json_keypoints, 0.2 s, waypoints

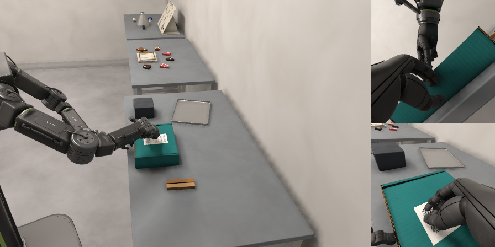R 608 -197 87, -15 51 -85, 96 28 0, 0, tips 12 31 104, 20 47 105, 5 40 103, -8 33 56, -18 33 50. L 527 -166 37, 67 -30 -68, -60 33 -73, 22, tips 13 -23 104, 20 -56 105, 5 -61 107, -9 -34 55, -18 -33 50. Base. Camera 118 -1327 945, 45 71 -54, 86 -52 3
{"right": {"points": [625.8, -258.6, 188.3, 598.5, -199.9, 86.7, 618.0, -194.2, 86.8], "thumb": [12.2, 30.9, 104.4], "index": [19.6, 47.3, 105.2], "middle": [4.6, 40.5, 103.3], "ring": [-7.9, 33.5, 55.7], "little": [-17.8, 32.8, 50.4]}, "left": {"points": [446.0, -130.2, 118.7, 514.0, -158.9, 21.7, 539.3, -172.7, 52.9], "thumb": [13.0, -23.2, 104.3], "index": [20.4, -55.8, 105.3], "middle": [5.2, -60.6, 107.1], "ring": [-8.7, -33.9, 55.1], "little": [-17.7, -33.2, 49.8]}, "base": [0.0, 0.0, 0.000]}

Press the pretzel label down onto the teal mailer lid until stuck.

{"right": {"points": [690.8, -267.2, 189.0, 662.0, -208.9, 87.5, 684.3, -202.4, 87.6], "thumb": [12.7, 31.5, 103.9], "index": [19.7, 46.8, 104.9], "middle": [5.0, 46.9, 105.1], "ring": [-7.9, 33.4, 55.6], "little": [-17.5, 32.0, 49.9]}, "left": {"points": [446.3, -129.8, 118.4, 514.3, -158.5, 21.4, 539.4, -172.2, 52.3], "thumb": [12.8, -22.7, 105.1], "index": [20.4, -55.4, 105.3], "middle": [5.2, -59.7, 106.0], "little": [-17.4, -33.3, 49.9]}, "base": [-0.1, 0.0, 0.000]}
